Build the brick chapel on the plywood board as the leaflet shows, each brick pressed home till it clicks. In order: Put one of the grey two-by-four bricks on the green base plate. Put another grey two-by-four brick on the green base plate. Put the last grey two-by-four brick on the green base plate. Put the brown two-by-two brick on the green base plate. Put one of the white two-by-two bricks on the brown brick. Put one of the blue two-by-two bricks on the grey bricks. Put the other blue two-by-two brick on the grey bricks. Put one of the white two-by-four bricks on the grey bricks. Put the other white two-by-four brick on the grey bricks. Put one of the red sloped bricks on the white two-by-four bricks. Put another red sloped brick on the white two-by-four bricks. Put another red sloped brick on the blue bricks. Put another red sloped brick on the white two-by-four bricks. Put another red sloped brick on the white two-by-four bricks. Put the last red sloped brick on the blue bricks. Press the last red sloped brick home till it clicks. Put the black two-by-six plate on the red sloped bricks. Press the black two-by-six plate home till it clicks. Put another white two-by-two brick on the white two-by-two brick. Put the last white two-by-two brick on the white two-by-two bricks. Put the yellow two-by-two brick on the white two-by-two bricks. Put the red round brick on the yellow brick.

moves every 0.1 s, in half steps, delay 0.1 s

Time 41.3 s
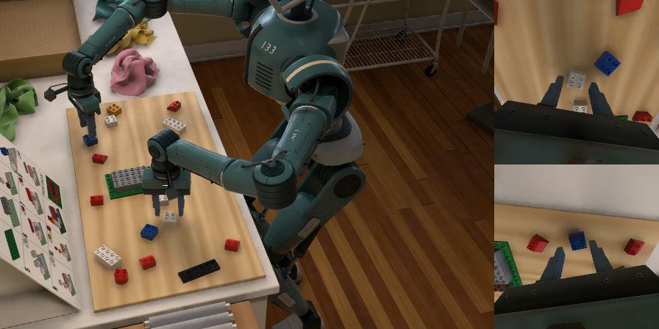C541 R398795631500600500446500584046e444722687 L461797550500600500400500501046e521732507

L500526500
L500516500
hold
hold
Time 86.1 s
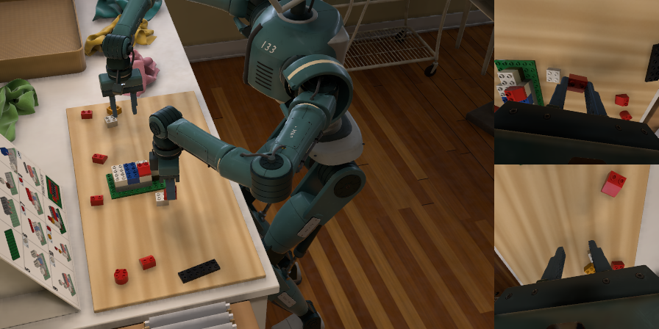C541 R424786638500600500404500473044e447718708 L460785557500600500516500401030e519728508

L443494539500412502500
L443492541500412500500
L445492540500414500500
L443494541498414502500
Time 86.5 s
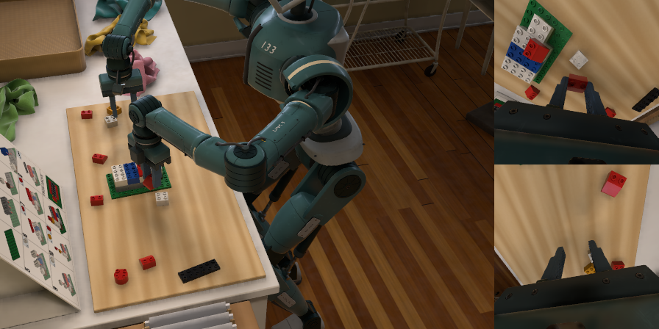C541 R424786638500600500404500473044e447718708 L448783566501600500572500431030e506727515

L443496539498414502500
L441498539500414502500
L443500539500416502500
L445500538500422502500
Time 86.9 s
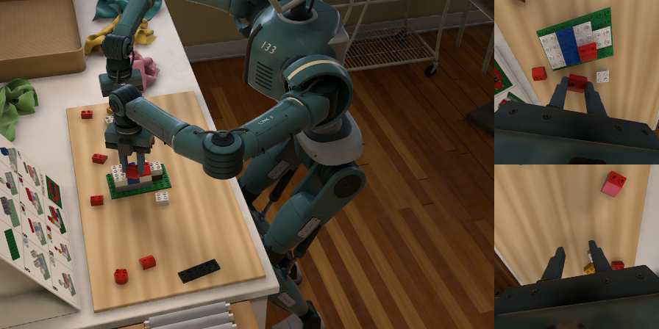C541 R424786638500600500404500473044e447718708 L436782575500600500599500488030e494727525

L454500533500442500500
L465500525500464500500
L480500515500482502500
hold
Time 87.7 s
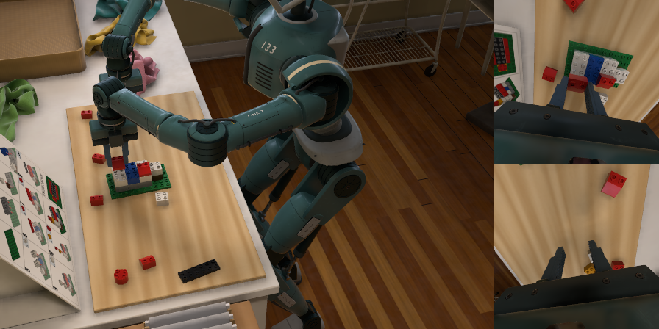C541 R424786638500600500404500473044e447718708 L426782581500600500596500527030e486728535

L500534500
L500530500
L500524500
L500518500
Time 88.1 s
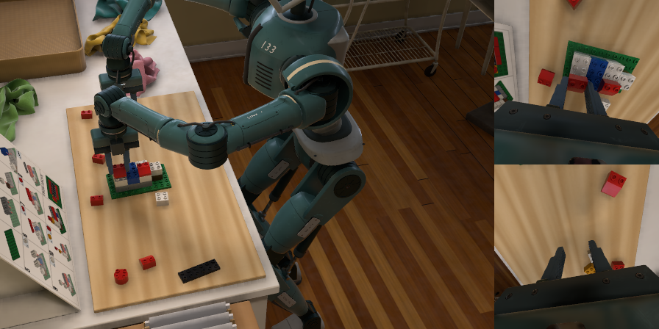C541 R424786638500600500404500473044e447718708 L427789581500600500596500529030e486730535

L498510500
L496504499
L497504496
L501502496
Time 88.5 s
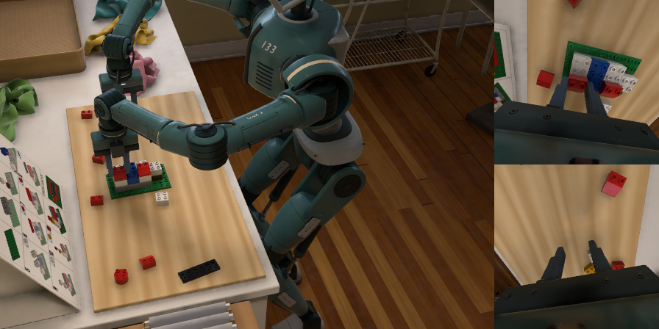C541 R424786638500600500404500473044e447718708 L426791581500600500596500529030e486731536

L506502497
L506502499
L505502503
L501502506
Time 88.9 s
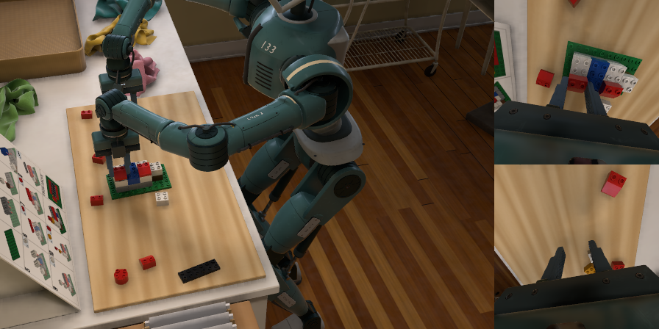C541 R424786638500600500404500473044e447718708 L427791581499600500596501529030e486731535

L499502506
L497504505
L496512503
L498522500
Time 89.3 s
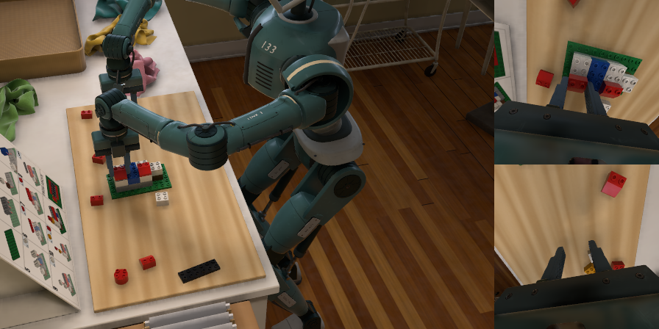C541 R424786638500600500404500473044e447718708 L427791581500600500596500529030e486731536

L500526500
L500526500
L500528500
hold
hold
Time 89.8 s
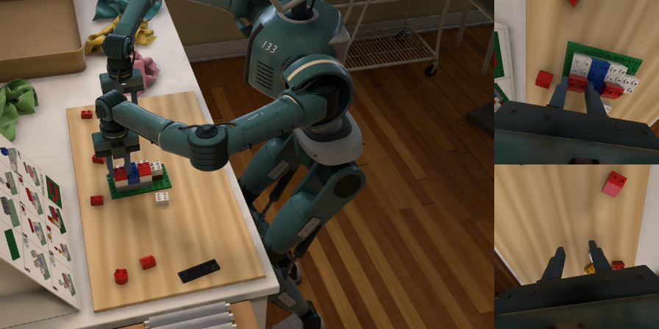C541 R424786638500600500404500473044e447718708 L427792581499600500596501529030e486731535

L500514500
L500504500500500498513
L498502500
L498500500
hold
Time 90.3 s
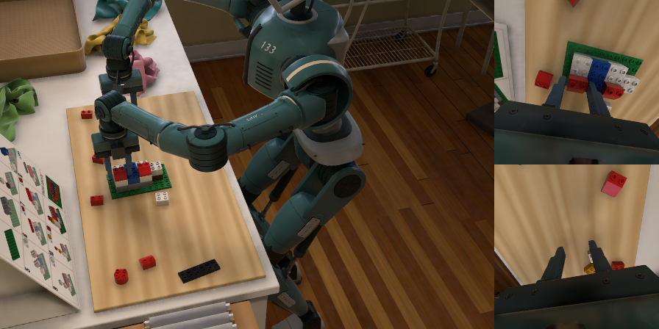C541 R424786638500600500404500473044e447718708 L427792581500600500596500529038e486731536

L500496500
L500484500
R500500498500498500469 L502472498
R494504489500490500500 L506466485500498500503
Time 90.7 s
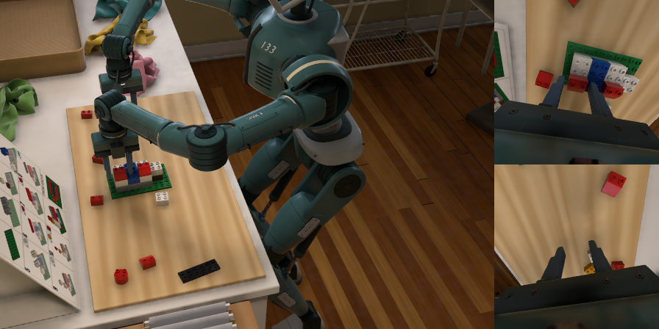C541 R424786638500600500404500473044e447718708 L427791581500600500596500529043e486731535

R486508476500476500500 L511468466
R475514455500456500500 L521480436500496500500
R465520439500438500500e490514433 L531496410500494500500
R459524427500428500500e492518416 L536510391500492500500
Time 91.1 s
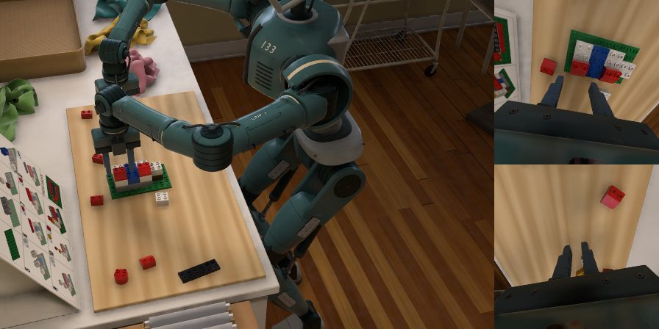C541 R421787632500600500410500456014e445720702 L429784574500600500595500531046e490728530

R456526424498426500500 L540516387500492500500
R457524426498428500500 L540518389500494498500
R459524431500432500500 L540518387500494498500
R472518448500450500500 L538520387500492500500
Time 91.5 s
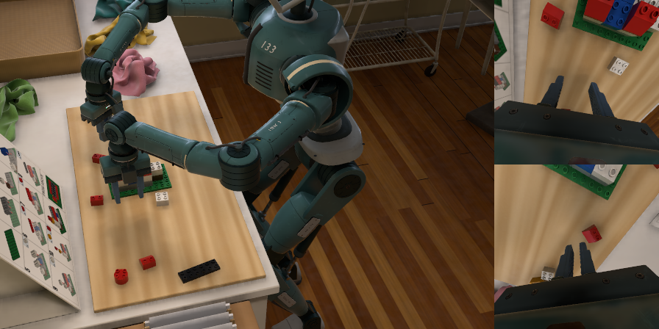C541 R411793617500600500446500416013e444725683 L438787550500600500593500536046e504729516

R481512466498468500500 L538522387500492500500
R490504485498486502500 L537522395500494498500
L533522408498494498500
L523518434498494500500
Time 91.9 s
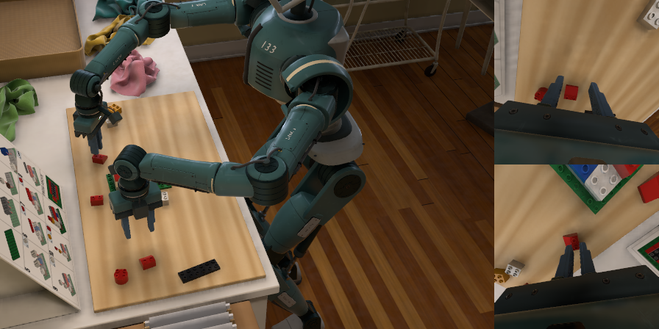C541 R407795609500600500470500405013e446729672 L446791526500600501591500541046e518731508

L514510459
L505504481500498500500
hold
hold
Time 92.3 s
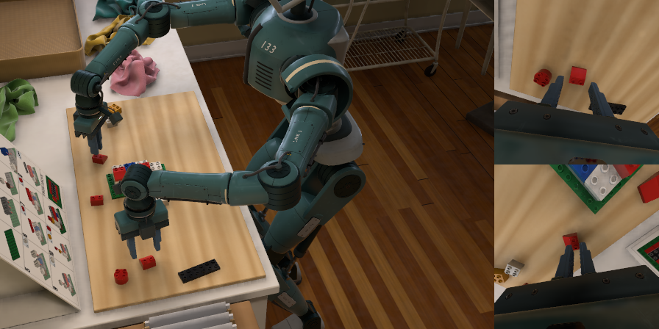C541 R407795609500600500470500405013e446729672 L449794516500600500590500543046e523732506

L500500502
R500502500
R499512504
R499522506
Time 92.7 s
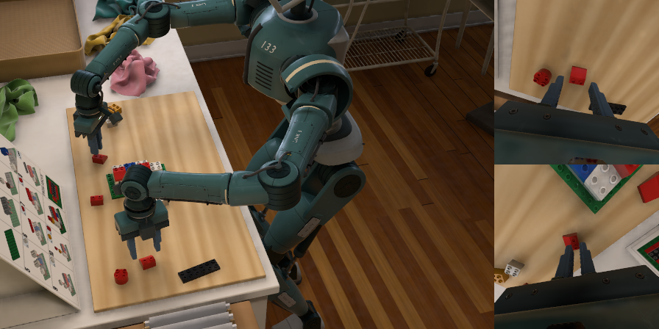C541 R407795609500600500470500405013e446729672 L449794516500600500590500543046e523732506

R499528506500502500500
R501526504
R500520502
R500512500
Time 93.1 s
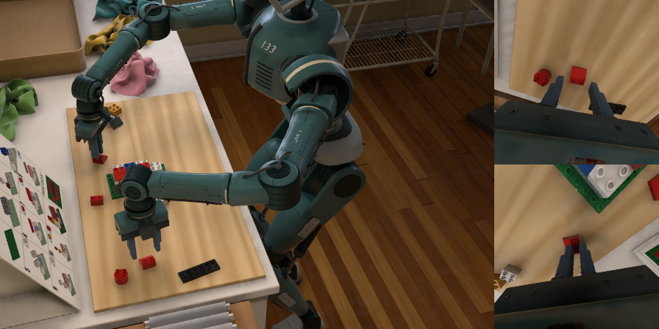C541 R407801610500600500469500405013e446731672 L449794516500600500590500543046e523732506

R500508500
hold
hold
R500508500500500498488
hold
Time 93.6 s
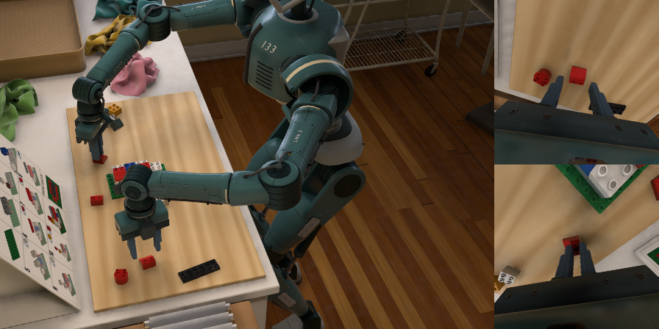C541 R407801610500600500469500405013e446732672 L449794516500600500590500543046e523732506

hold
hold
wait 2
R500494500
R500480500
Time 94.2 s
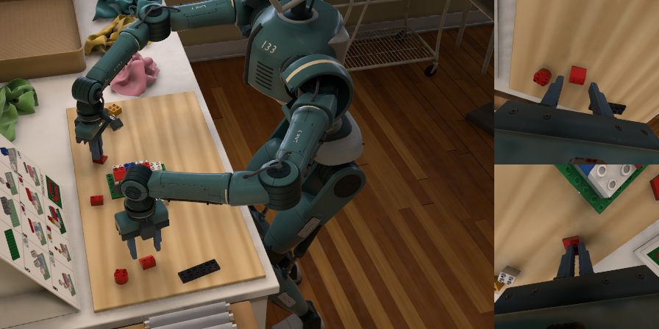C541 R407801610500600500469500405009e446732672 L449794516500600500590500543046e523732506

R500466500
R504460499500504500500
R509462493500518500500
R514466486502538500500
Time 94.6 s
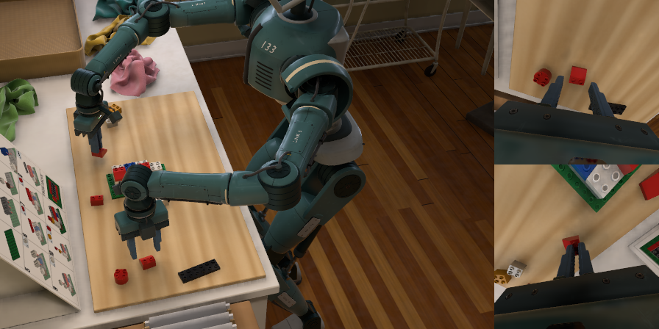C541 R407794610500600500466500406009e446729673 L449794516500600500590500543046e523732506

R521472481502560500500
R527478478500576502500
R527482476500584502500
R527480476500586500500
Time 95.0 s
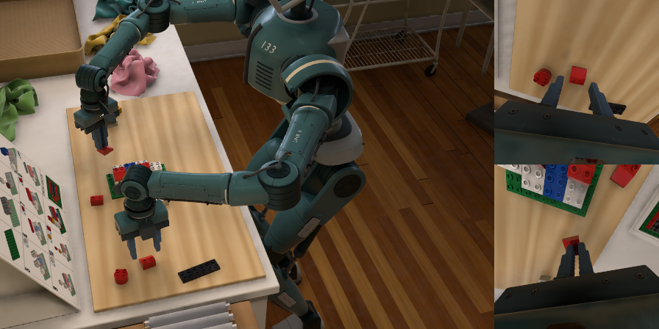C541 R411789606500600500433500426009e446725672 L449794516500600500590500543046e523732506

R529482476500586500500
R528482474500586500500
R526482474500588500500e507478481
R529482476500588500500
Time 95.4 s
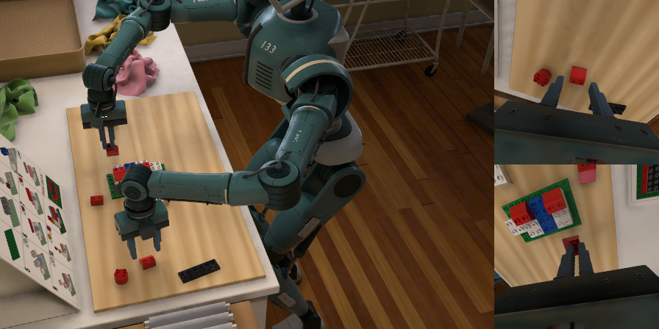C541 R418785600500600500401500489009e447722669 L449794516500600500590500543046e523732506

R531484475500586502500
R528488474502586502500
R528492474502588500500
R530496473500588500500
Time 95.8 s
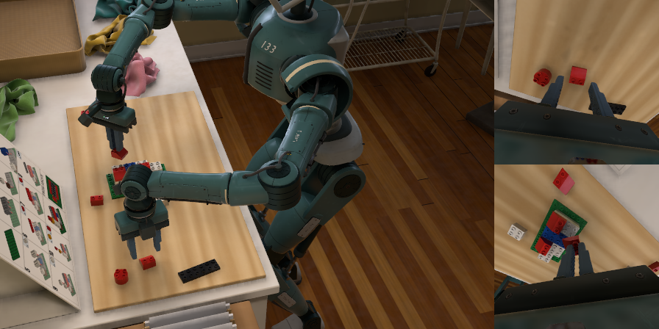C541 R423782595500600500411500545009e449718665 L449794516500600500590500543046e523732506

R532500473500584500500
R530500473500578502500
R526500474500560502500
R523500478500540500500
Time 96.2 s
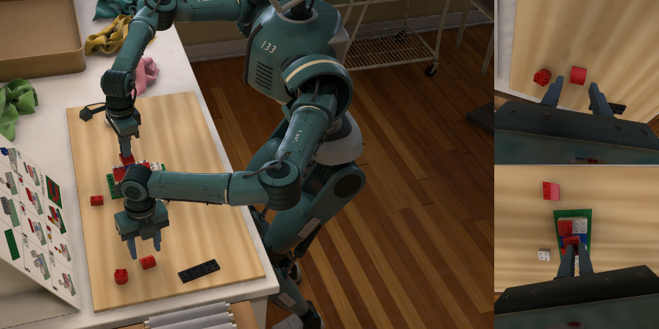C541 R431781588500600500459500591009e451716660 L449794516500600500590500543046e523732506

R512500488500520500500
R504500497
hold
hold
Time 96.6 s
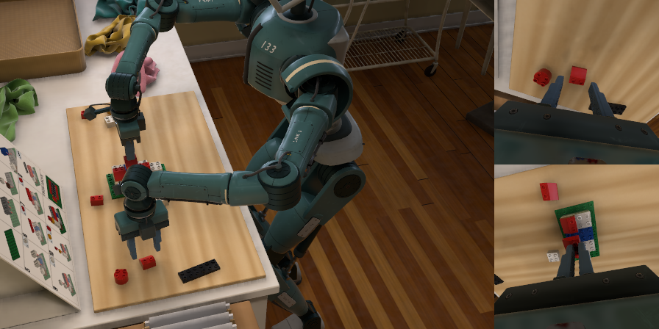C541 R433781586500600500471500596009e452715657 L449794516500600500590500543046e523732506

R500506500500502500500
R500514500
R500522500
R500522500
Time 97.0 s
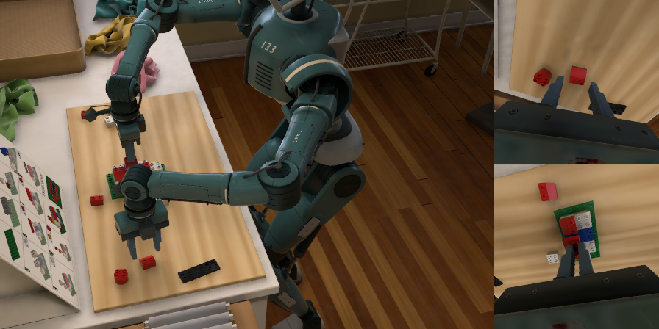C541 R433783586500600500472500596009e452716657 L449794516500600500590500543046e523732506

R498514498
hold
hold
R502500502
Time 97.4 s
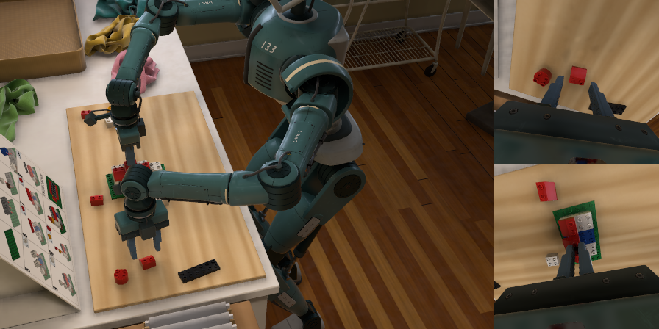C541 R433786586500600500472500596009e452718657 L449794516500600500590500543046e523732506

R504500501
R506500501
R504504501
R500506500
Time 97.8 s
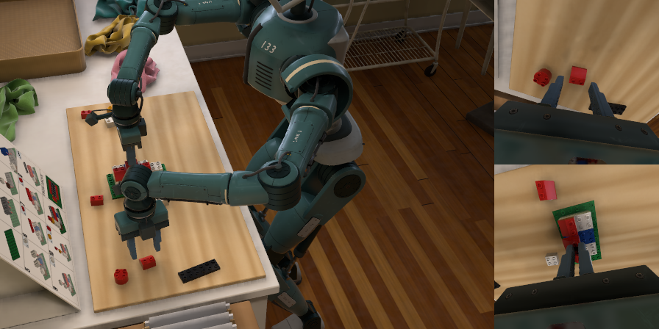C541 R434786586500600500472500596009e452718657 L449794516500600500590500543046e523732506

hold
hold
hold
R498512500
R498522498
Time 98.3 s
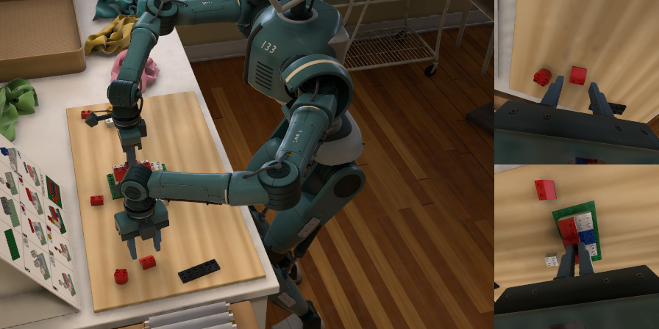C541 R434786586500600500472500596009e452718657 L449794516500600500590500543046e523732506

R496516499
R494506499
R496502499
R499502496
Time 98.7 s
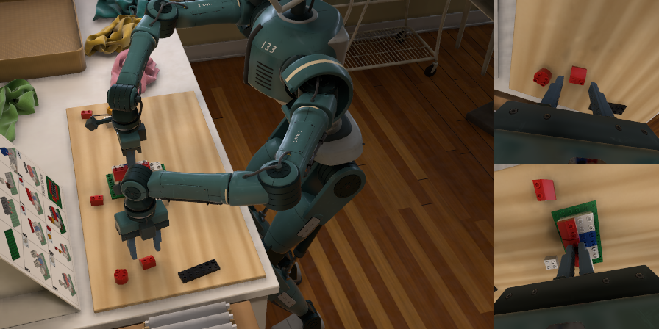C541 R433789586500600500472500596009e452720657 L449794516500600500590500543046e523732506

R504502497
R506502501
R505502503
R501502506
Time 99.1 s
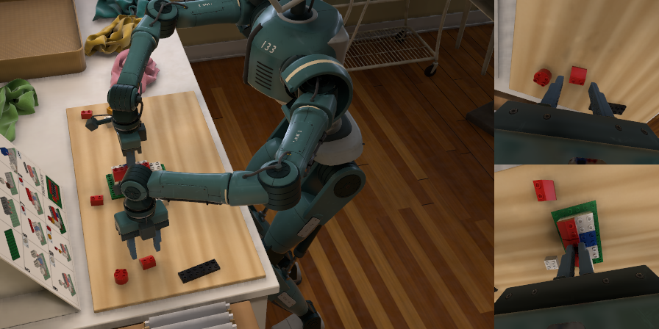C541 R433789585499600500472500596009e452720657 L449794516500600500590500543046e523732506

R497502507
R495502505
R496506501
R500508498502502500510
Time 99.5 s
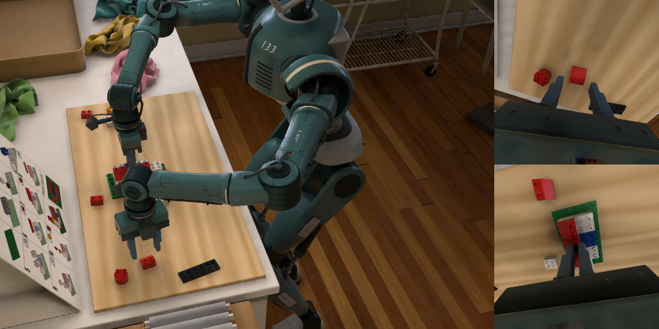C541 R433789586500600500472500596009e452720658 L449794516500600500590500543046e523732506

R500510498500502502504
R500508498500500502500
R500514498
R500520498
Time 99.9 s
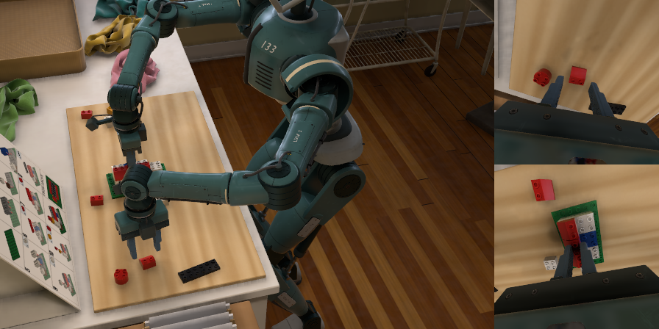C541 R433790586500600500473500596015e452720657 L449794516500600500590500543046e523732506

R500526498
R500530498
hold
R500530498
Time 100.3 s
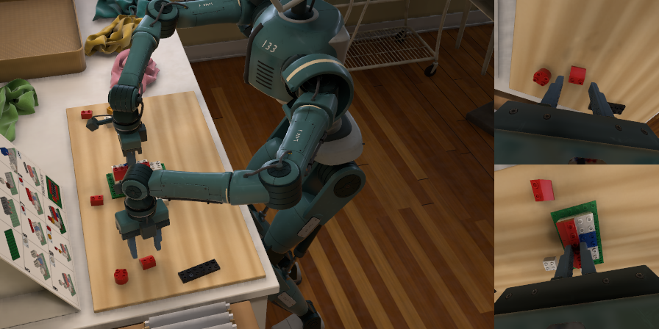C541 R433790586499600500473500596014e452720657 L450794516500600500590500543046e523732506

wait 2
R500516498
R500500498500500498532
R498486502500498498500
R494474511500492500500
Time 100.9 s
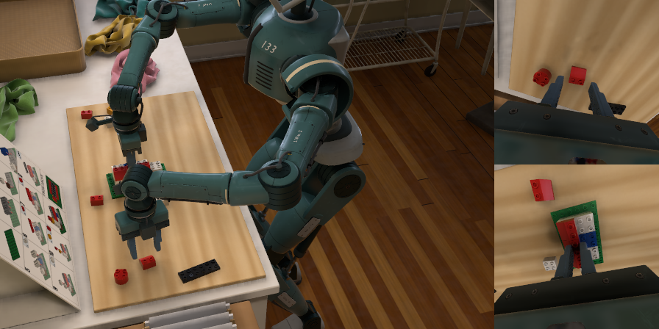C541 R433790586500600501473499596018e452720657 L449794516500600500590500543046e523732506

R476476540500478500500
R458488571500462500500
R444498597498450500500
R438502610498444498500
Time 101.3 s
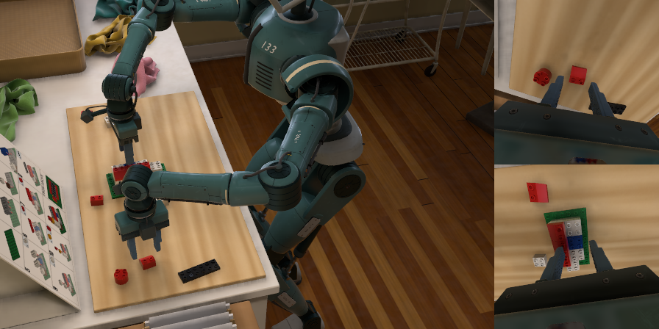C541 R430786592500600501462499592046e449718665 L449794516500600500590500544046e523732506

R434506613500442498500
R434510615502440500500
R434514615500440500500e497502587
R434516615500440498500
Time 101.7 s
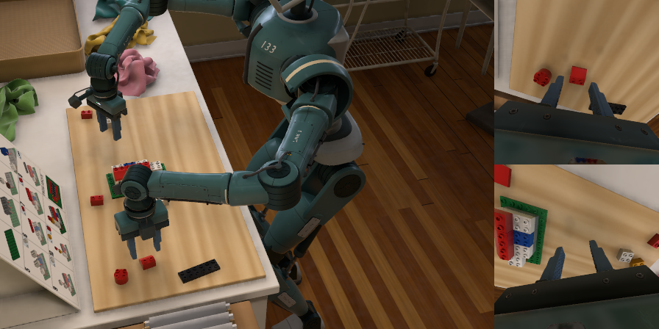C541 R415787619500600500423500564046e445719687 L449794516500600500590500543046e523732506

R434518613500440498500
R436522613500440500500
R437524608500440500500
R444524599500442500500
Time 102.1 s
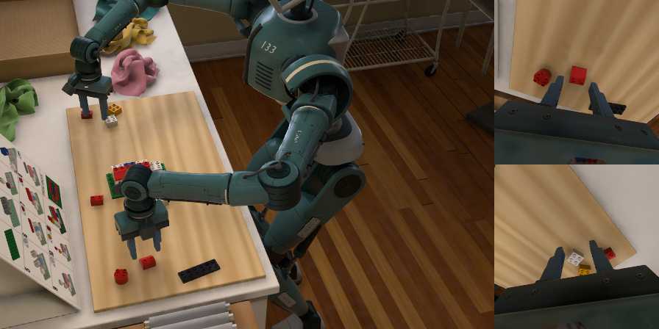C541 R401791645500600500403500525046e445721703 L449794516500600500590500543046e523732506

R458518573500456500500
R473512547500472500500 L500500500
R489506520500486500500
hold
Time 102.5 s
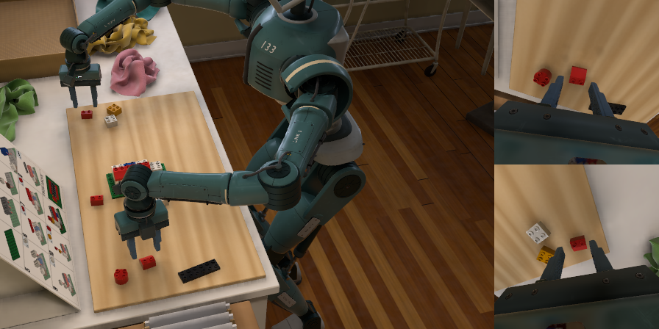C541 R391795661500600500400500492046e447725710 L449794516500600500590500543046e523732506

hold
hold
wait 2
R500500498
hold
